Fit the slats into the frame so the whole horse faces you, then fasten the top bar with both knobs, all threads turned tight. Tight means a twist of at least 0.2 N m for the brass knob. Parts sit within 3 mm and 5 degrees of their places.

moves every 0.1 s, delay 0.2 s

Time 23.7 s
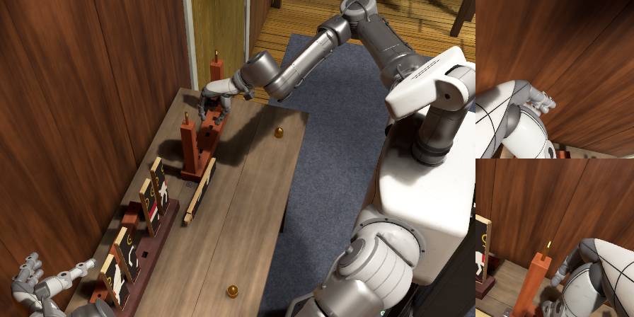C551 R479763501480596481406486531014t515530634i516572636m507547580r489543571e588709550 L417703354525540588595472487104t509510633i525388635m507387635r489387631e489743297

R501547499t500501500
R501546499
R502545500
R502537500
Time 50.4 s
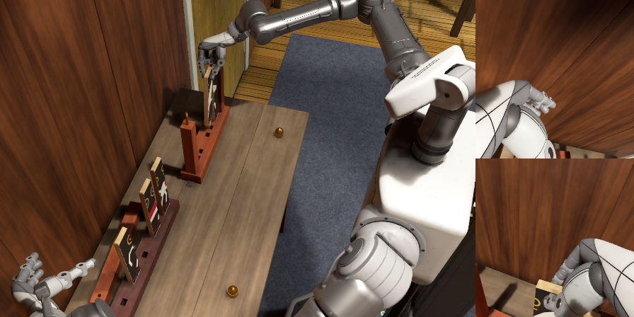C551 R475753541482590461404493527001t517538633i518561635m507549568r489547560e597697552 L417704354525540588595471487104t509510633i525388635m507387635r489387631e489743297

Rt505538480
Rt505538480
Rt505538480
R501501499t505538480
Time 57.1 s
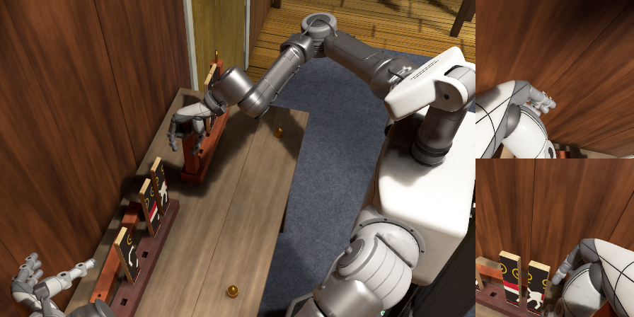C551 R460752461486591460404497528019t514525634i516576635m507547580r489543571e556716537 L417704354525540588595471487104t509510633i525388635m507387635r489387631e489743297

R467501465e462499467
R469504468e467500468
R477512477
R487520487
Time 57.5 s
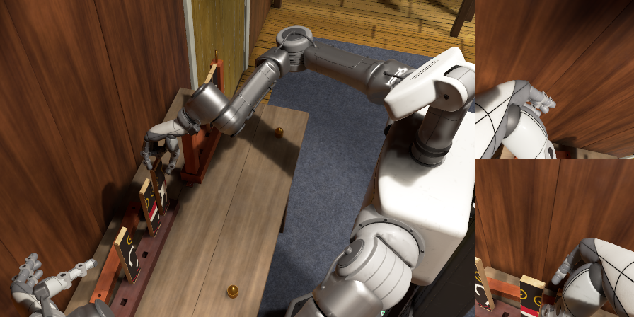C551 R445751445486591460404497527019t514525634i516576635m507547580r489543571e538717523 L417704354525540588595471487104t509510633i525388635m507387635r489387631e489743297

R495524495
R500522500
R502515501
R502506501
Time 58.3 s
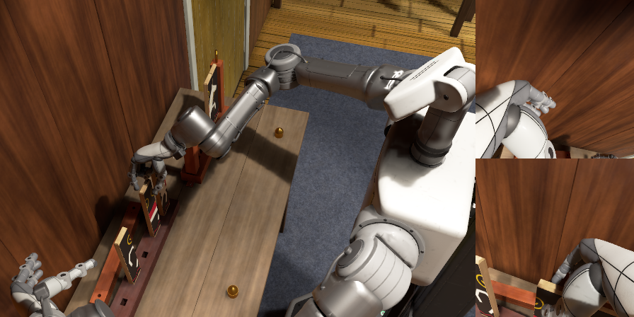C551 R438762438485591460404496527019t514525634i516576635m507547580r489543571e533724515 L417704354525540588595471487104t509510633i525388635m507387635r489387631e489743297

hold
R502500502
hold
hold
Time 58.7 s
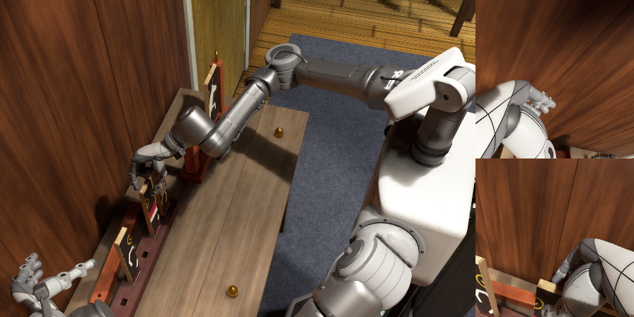C551 R438762438485591460404496527019t514525634i516576635m507547580r489543571e533724515 L417704354525540588595471487104t509510633i525388635m507387635r489387631e489743297

hold
R501501500
R501502499i500499500
R501502500t500504500i500496500
hold
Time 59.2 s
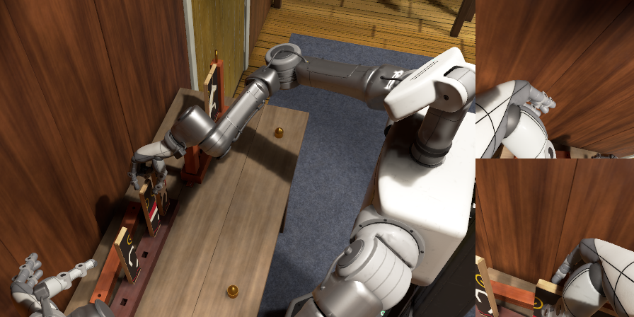C551 R438762438485591460404496527019t514525634i516576635m507547580r489543571e533724515 L417704354525540588595471487104t509510633i525388635m507387635r489387631e489743297

Ri500496500
Rt500503500i500496500
Ri500495500
Rt500503500i500495500
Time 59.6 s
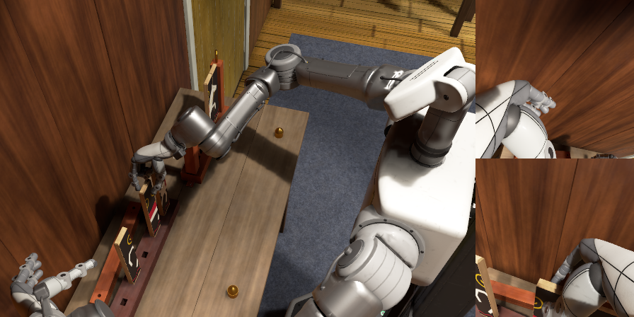C551 R438762438485591460404496527014t515529634i516572635m507547580r489543571e533725515 L417704354525540588595471487104t509510633i525388635m507387635r489387631e489743297

Rt500503500i500495500
Ri501495500
Rt501503500i501495500
Rt501503500i501495500
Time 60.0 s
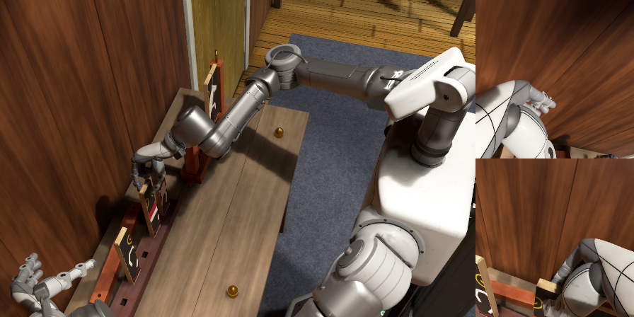C551 R438762438485591460404496527007t516533634i517566636m507547580r489543571e533725515 L417704354525540588595471487104t509510633i525388635m507387635r489387631e489743297

Rt500503500i500495500
Rt500499500i500499499
Rt501515495i502484493m500500498r500501499
Rt504531487i506471485m500500496r500500497
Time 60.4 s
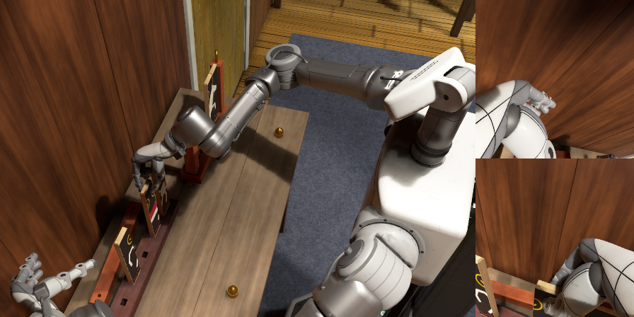C551 R438762438485591460404496527003t516534634i517562636m507547580r489543571e533725515 L417704354525540588595471487104t509510633i525388635m507387635r489387631e489743297

Rt505541480i508463478r500500497
Rt505539480m500500497r500500497
R502496500t505539480m500500497r500500497
R502491500t505539481i508463478m500500497r500500497
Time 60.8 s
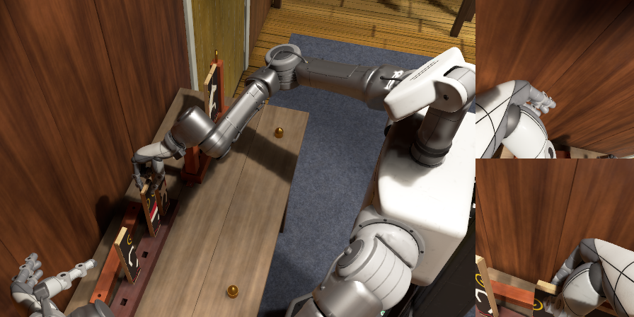C551 R437762438485591460404496527001t516536633i518560635m507547576r489543568e533725515 L417704354525540588595471487104t509510633i525388635m507387635r489387631e489743297

R501485500t505538481m500500497r500500497
R501481500t505538480m500500497r500501497
R501480501t504538480i508462477m500500497r500501497e496482502
R503482501t504538480m500500497
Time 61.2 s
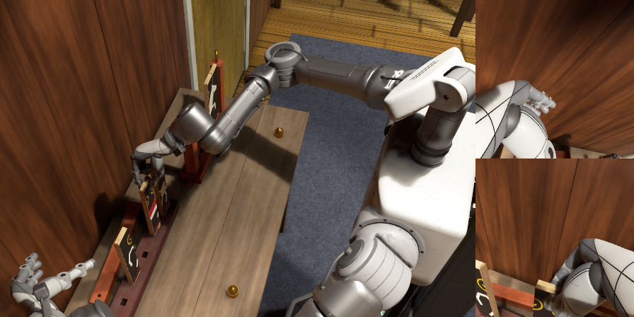C551 R437758438485591460404496527000t516537633i518560635m507547573r489544564e533723515 L417704354525540588595471487104t509510633i525388635m507387635r489387631e489743297

R510489500t504538481m500500497r500501498
R518495498t504537481m500501498
R529498498t504538481m500501498r500501499
R537497501t504538481r500501499
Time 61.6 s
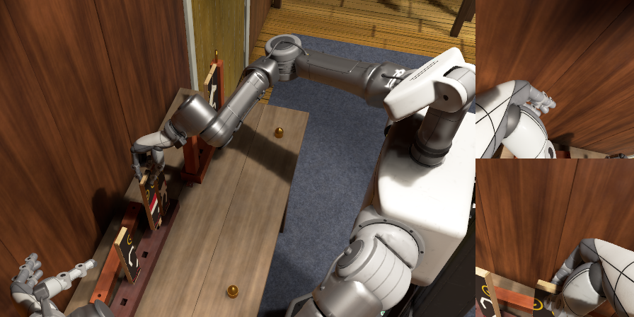C551 R440752438485591460404496527000t516537633i518560635m507547569r489545561e532718517 L417704354525540588595471486104t509510633i525388635m507387635r489387631e489743297

R539498515t504538481e523497524
R536499531t504538481e531492531
R531500543t504538481
R527501548t504538481
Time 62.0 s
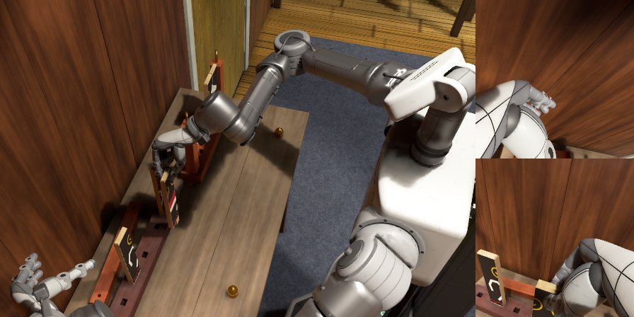C551 R454750441485591461404495527001t516537633i518560635m507548568r489546560e539719523 L417704354525540588595471486104t509510633i525388635m507387635r489387631e489743297

R524500550t504538481
R523500550t504538481
R523500550t504538481e544482525
R523501550t504538481
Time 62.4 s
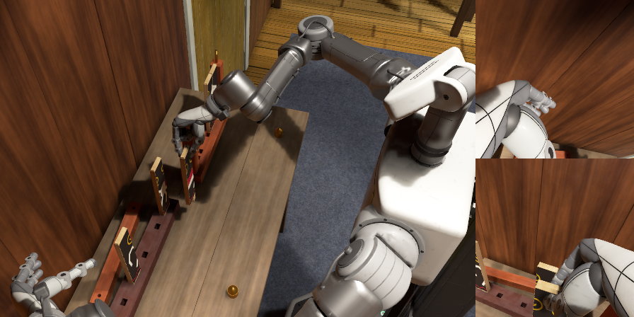C551 R464750461485591460404496527001t516537633i518560635m507548568r489546560e556717537 L417704354525540588595471486104t509510633i525388635m507387635r489387631e489743297

R521501550t504538481
R520502551t504538481
R518502552t504538481
R516502551500500499500t504538481
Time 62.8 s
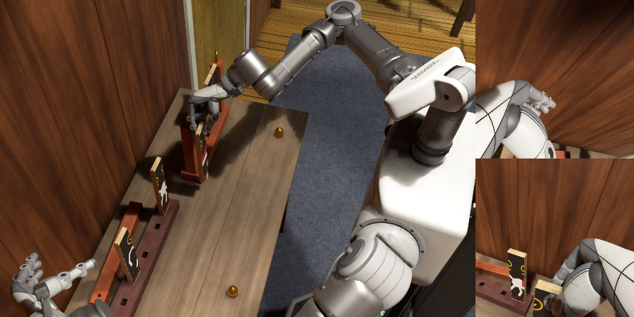C551 R473750482485591460404496527001t516537633i518560635m507548568r489546560e576710547 L417704354525540588595471486104t509510633i525388635m507387635r489387631e489743297

R513502550t504538481e529478506
R510502547t504538481e523478504
R504502541t504538481
R498503535501501500500t504538481
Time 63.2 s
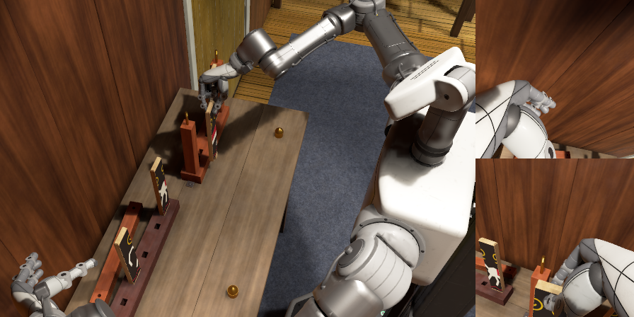C551 R479751503486591460404497527001t516537633i518560635m507548568r489546560e592703551 L417704354525540588595471487104t509510633i525388635m507387635r489387631e489743297

R492503532t504538481
R488503529500501501500t504538481
R488502526500501501500t504538481
R490502523t504538481
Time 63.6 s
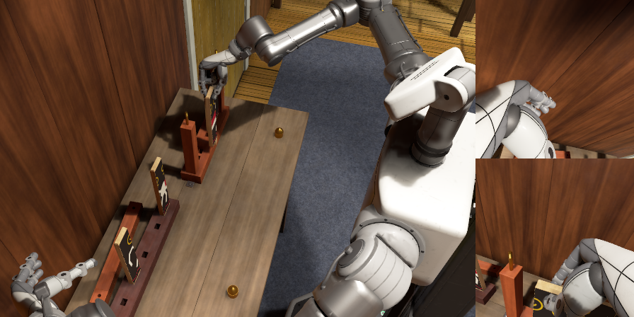C551 R477752519485591460404497527001t516537633i518560635m507548568r489546560e596698552 L417703354525540588595471487104t509510633i525388635m507387635r489387631e489743297

R493502517t504538481
R495501511t504538481
R497501507t504538481
R498501505t504538481
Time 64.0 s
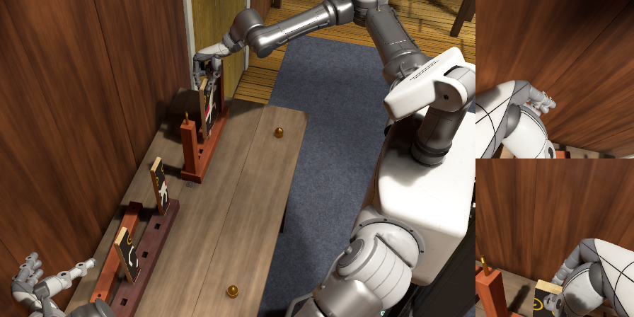C551 R472753527485591460404496528001t516537633i518560635m507548568r489546560e593698551 L417704354525540588595471487104t509510633i525388635m507387635r489387631e489743297

Rt504538481
Rt504538481
Rt504538481
Rt504538481
Rt504538481
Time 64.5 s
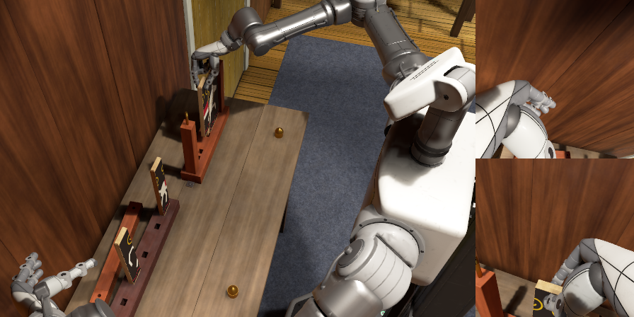C551 R471753529485591461404496528001t516537633i518560635m507548568r489546560e592698551 L417704354525540588595471487104t509510633i525388635m507387635r489387631e489743297

Rt504538481
Rt504538481
R501500499t504538481
Rt504538481
Rt504538481
Rt504538481
Rt504538481
R501501500t504538481
R502503502500501501500t504538481
R502504503t504538481
R502504504500502500500t504538481
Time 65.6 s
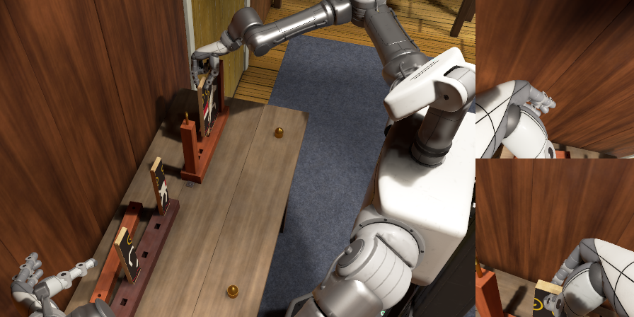C551 R471753529485591461404496528001t516537633i518560635m507548568r489546560e592699551 L417704354525540588595471487104t509510633i525388635m507387635r489387631e489743297

R502505503t504538481
R501506502t504538481
R501506500t504538481
R501506500t504538481
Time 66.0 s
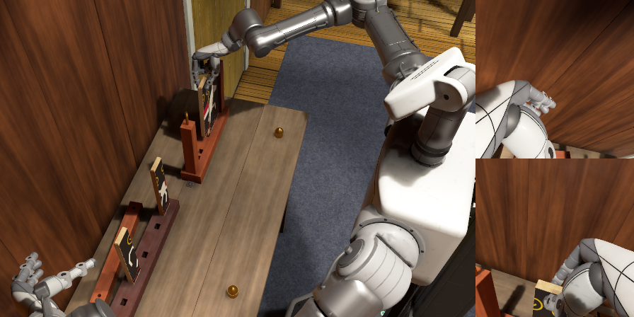C551 R471755531484591461405496530001t516537633i518560635m507548568r489546560e592699551 L417703354525540588595471487104t509510633i525388635m507387635r489387631e489743297

R502506500t504538481
R502506500t504538481
R501506499t504538481
R501506499t504538481
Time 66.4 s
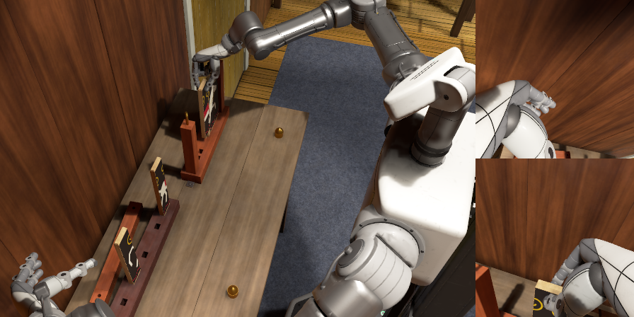C551 R471757531484591461405496530001t516537633i518560635m507548568r489546560e592701551 L417704354525540588595471487104t509510633i525388635m507387635r489387631e489743297

R501506499t504538481
R501506499t504538481
R501506499t504538481
R501507499t504538481
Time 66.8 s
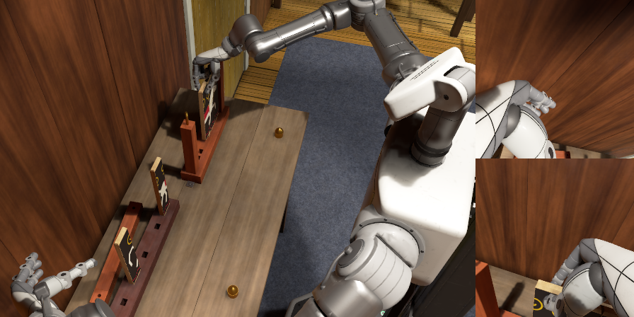C551 R471760531484591461405496530001t516537633i518560635m507548568r489546560e592702551 L417704354525540588595471487104t509510633i525388635m507387635r489387631e489743297

R501507500t504538481
R501505500t504538481
Rt504538481
Rt504538481
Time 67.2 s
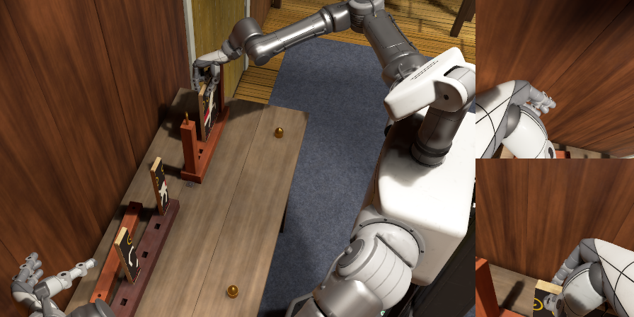C551 R471762531483591461405496530001t516537633i518560635m507548568r489546560e592704551 L417704354525540588595471487104t509510633i525388635m507387635r489387631e489743297

Rt504538481
R501501500t504537481
Rt504537481
Rt504538481
Rt504538481
Rt504538481
R501500500t504538481
Rt504538481
Rt504538481
Rt504538481
R501501499t501524490i504475488
R502501499t500504499i501496499
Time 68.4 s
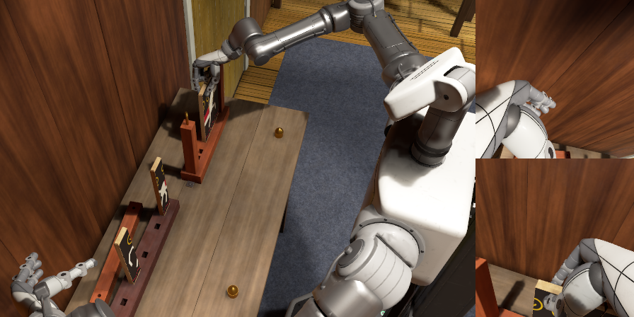C551 R471762531484591461405496530001t516537633i518560635m507548568r489546560e592704551 L417704354525540588595471487104t509510633i525388635m507387635r489387631e489743297

Rt500499500i499500500
Ri499501500
hold
Rt500500499i500501499
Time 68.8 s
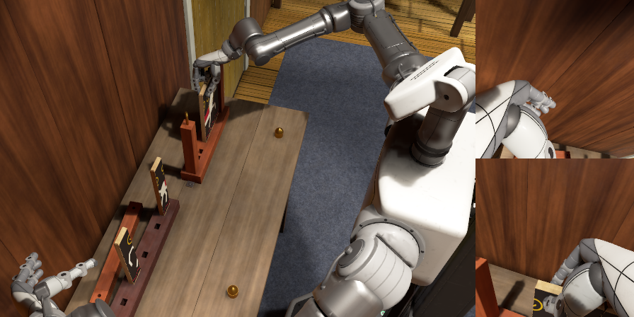C551 R471762531483591461405496530003t516535634i518562635m507548568r489546560e592704551 L417703354525540588595472487104t509510633i525388635m507387635r489387631e489743297

Rt499497499i499503499
R501501499t499493500i499509499m500500502r500498504
Rt498490501i499513500m500499507r500499506
Rt499494501i499509501m500499505r500499507
Rm499499508r500499506
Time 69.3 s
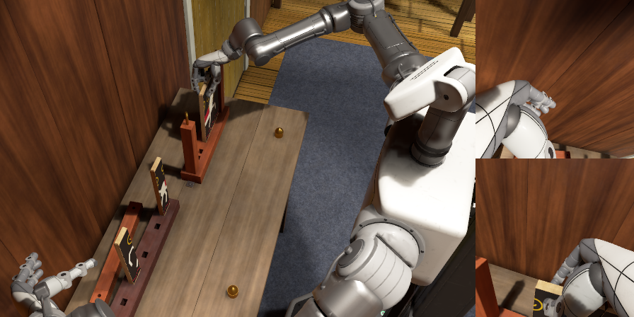C551 R471763531484591461405496530009t516532633i517566634m507548568r489546561e592704551 L417704354525540588595471487104t509510633i525388635m507387635r489387631e489743297

Rm499500506r500499505
Rm500500505r500499504
hold
R501498500m500500502r500500502
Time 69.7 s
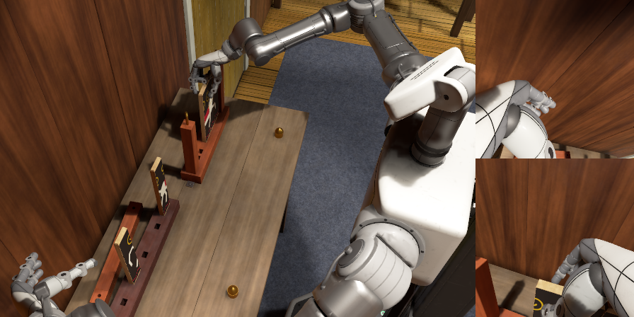C551 R471762531483591461405496530019t515526634i516576635m507547577r489544569e592704551 L417703354525540588595471487104t509510633i525388635m507387635r489387631e489743297

R501489500r500500502
R499478497
R495469492r500500499
R486470484r500500499
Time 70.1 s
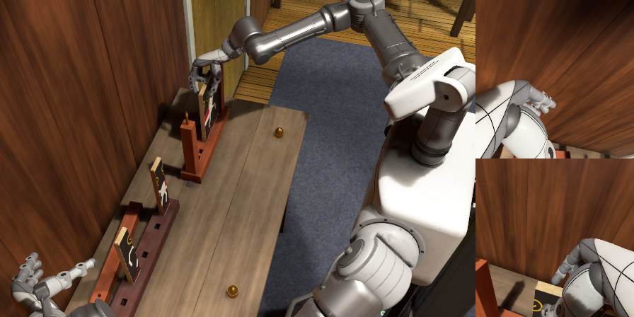C551 R471760531484591461405496530019t515526634i516576635m507547580r489543572e592703551 L417704354525540588595471487104t509510633i525388635m507387635r489387631e489743297

R474481474
R465493465
R462500461500499500500e454509488
R464502460e456508487
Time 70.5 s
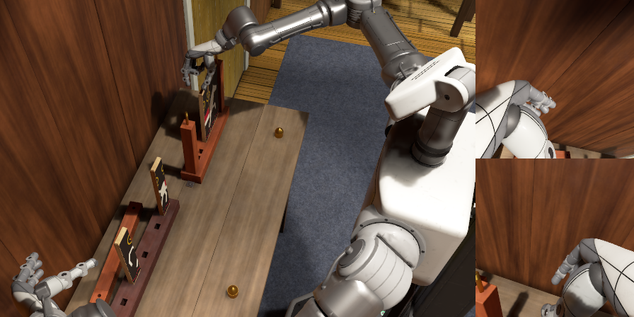C551 R465749525484591461405496530019t515526634i516576635m507547580r489543571e586700550 L417703354524540588595472487104t509510633i525388635m507387635r489387631e489743297

R468501458
R472503456500500500500
R476499453500499501500
R483502449
